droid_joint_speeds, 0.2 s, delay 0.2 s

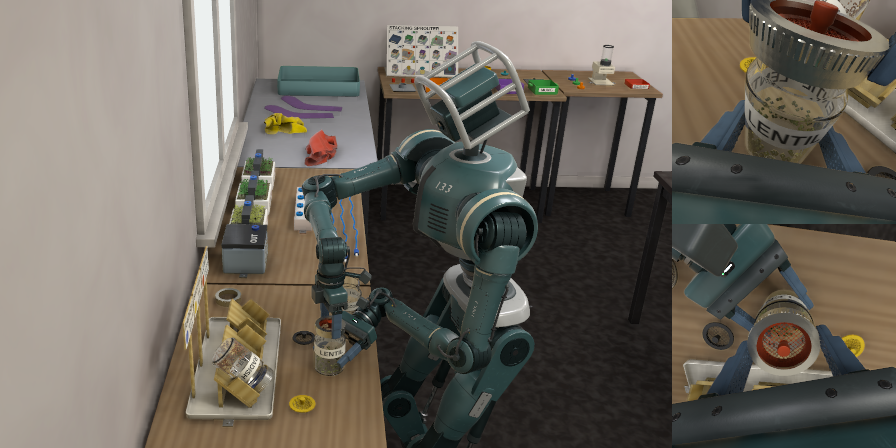R joints 77 2 -91 86 -102 88 -100, 401 75 132, -1 0 -100, -7 100 0, 72. L joints 9 8 -66 96 -59 -97 -91, 401 75 41, 81 47 -35, 50 -87 0, 76. Torso joints 427. Base. Camera 848 1614 1193, -26 -86 -44, -96 27 2

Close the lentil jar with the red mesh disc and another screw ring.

[-0.18, -0.01, 0.19, 0.00, -0.20, 0.18, 2.06, 0.44, 0.00, 0.00, 0.00, 0.00, 0.00, 0.00, 0.00, 0.40, 0.001, 0.000, 0.000, 0.00]
